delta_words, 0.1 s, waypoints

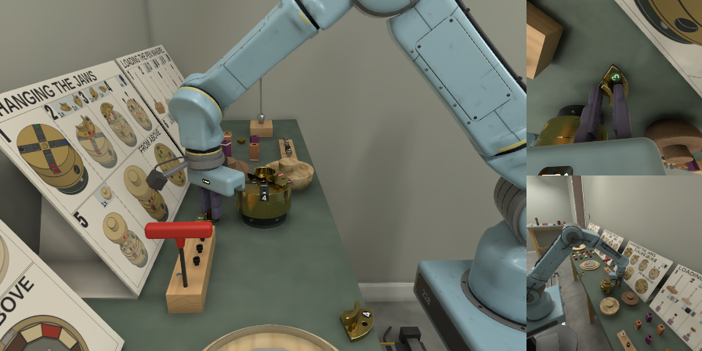R -105 328 602, 0 100 0, -78 0 62, 16. Camera 350, 0 40 92, 100 1 0

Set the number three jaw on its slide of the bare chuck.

R right 0 ccw 1 close 16
